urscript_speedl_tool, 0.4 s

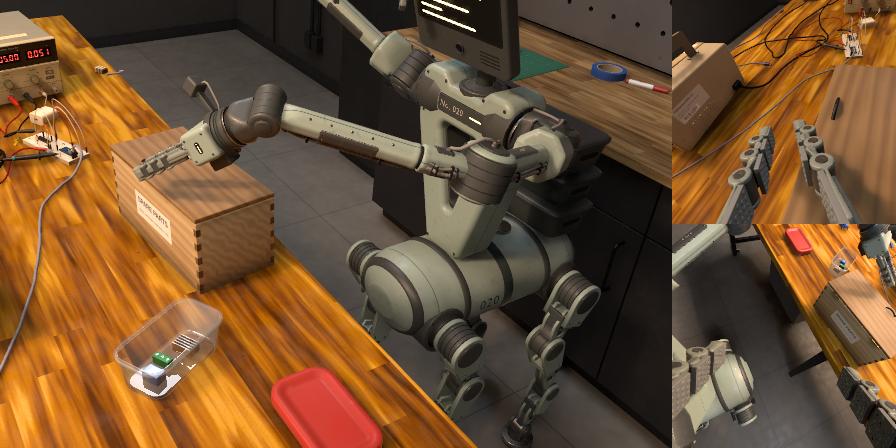R 82 382 1378, -7 77 -64, -100 -4 6, 116. L -269 551 1006, -78 55 29, 35 1 94, 24. Camera 752, 3 54 84, 100 -5 0

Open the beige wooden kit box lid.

speedl(in_tool([0.000, 0.000, 0.000, 0.00, 0.00, 0.00]), a=5) # right
rq_move(0) # right
speedl(in_tool([0.038, 0.101, 0.056, -0.53, 0.08, 0.43]), a=5) # left
rq_move(202) # left
